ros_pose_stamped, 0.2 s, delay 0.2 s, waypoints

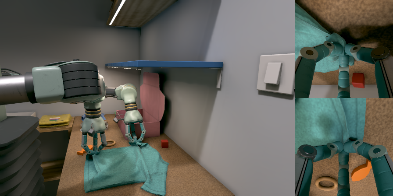R 419 94 39, 0 0 -100, -85 53 0, 2, tips 0 -10 144, 7 3 143, -8 4 143. L 605 181 30, 10 -28 -96, -5 96 -28, 3, tips 0 9 144, 8 -4 143, -9 -5 144. Base. Camera 465 -637 385, 23 96 -17, 97 -23 1
right_pose: {position: {x: 0.4187, y: 0.0936, z: 0.0391}, orientation: {x: 0.483, y: -0.876, z: -0.001, w: 0.002}}
right_gripper: {position: 0.0015}
right_thumb: {thumb_x: 0.0000, thumb_y: -0.0097, thumb_z: 0.1440}
right_index: {index_x: 0.0073, index_y: 0.0035, index_z: 0.1431}
right_middle: {middle_x: -0.0076, middle_y: 0.0039, middle_z: 0.1433}
left_pose: {position: {x: 0.6047, y: 0.1808, z: 0.0301}, orientation: {x: -0.034, y: 0.988, z: -0.143, w: 0.046}}
left_gripper: {position: 0.0030}
left_thumb: {thumb_x: 0.0000, thumb_y: 0.0095, thumb_z: 0.1438}
left_index: {index_x: 0.0082, index_y: -0.0045, index_z: 0.1429}
left_middle: {middle_x: -0.0085, middle_y: -0.0047, middle_z: 0.1435}
base: {forward: 0.0000, left: 0.0000, turn_left: 0.000}

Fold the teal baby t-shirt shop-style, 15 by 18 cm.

right_pose: {position: {x: 0.4088, y: 0.1151, z: 0.0623}, orientation: {x: 0.483, y: -0.874, z: 0.045, w: 0.025}}
right_gripper: {position: 0.0106}
right_thumb: {thumb_x: 0.0000, thumb_y: 0.0080, thumb_z: 0.1330}
right_index: {index_x: -0.0136, index_y: -0.0076, index_z: 0.1269}
right_middle: {middle_x: 0.0144, middle_y: -0.0081, middle_z: 0.1264}
left_pose: {position: {x: 0.6052, y: 0.1810, z: 0.0297}, orientation: {x: -0.034, y: 0.988, z: -0.142, w: 0.046}}
left_gripper: {position: 0.0080}
left_thumb: {thumb_x: 0.0000, thumb_y: -0.0069, thumb_z: 0.1330}
left_index: {index_x: -0.0132, index_y: 0.0076, index_z: 0.1269}
left_middle: {middle_x: 0.0131, middle_y: 0.0076, middle_z: 0.1272}
base: {forward: 0.0000, left: -0.0002, turn_left: -0.001}
